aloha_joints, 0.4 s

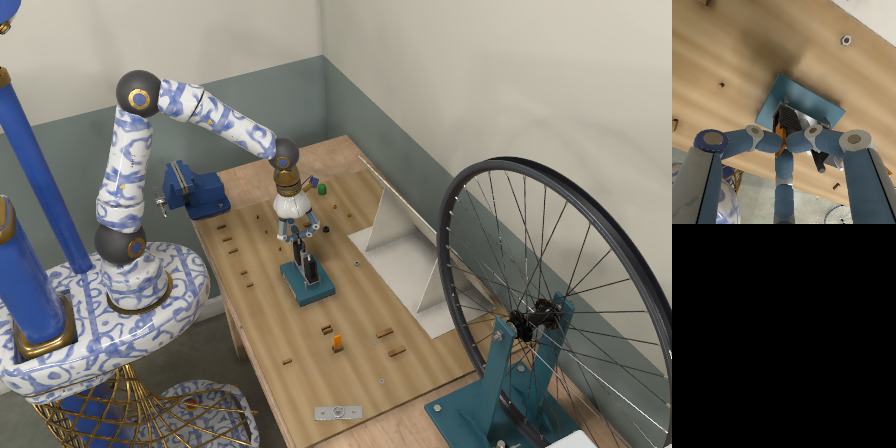R joints -32 21 -45 115 17 49 69, 462 -53 142, 3 -4 -100, -1 -100 4, 6, tips 0 -11 132, 9 6 132, -10 6 132. Torso joints 582. Base. Camera 127 -1099 1140, 29 69 -66, 90 -42 -4
[-0.558, 0.367, -0.788, 2.005, 0.299, 0.852, 1.199, 0.04, 0.000, -0.011, 0.132, 0.009, 0.006, 0.132, -0.010, 0.006, 0.132, 0.582, 0.000, 0.000, 0.000]

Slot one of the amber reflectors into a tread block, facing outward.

[-0.558, 0.367, -0.788, 2.005, 0.299, 0.853, 1.199, 0.06, 0.000, -0.012, 0.132, 0.010, 0.006, 0.132, -0.011, 0.007, 0.132, 0.582, 0.000, 0.000, 0.000]
